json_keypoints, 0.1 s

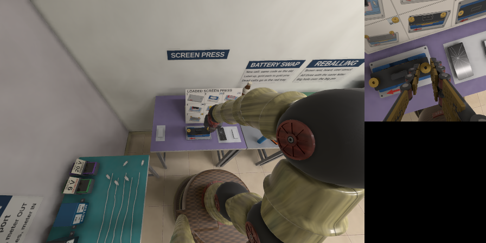R 431 -19 780, 26 -8 -96, -30 -96 0, 22. Camera 43 186 1505, 53 -4 -85, -8 -100 0
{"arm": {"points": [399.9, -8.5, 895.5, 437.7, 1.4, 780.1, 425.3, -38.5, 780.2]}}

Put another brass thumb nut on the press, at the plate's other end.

{"arm": {"points": [400.5, -9.9, 892.1, 437.7, -1.9, 776.8, 426.5, -37.7, 776.8]}}
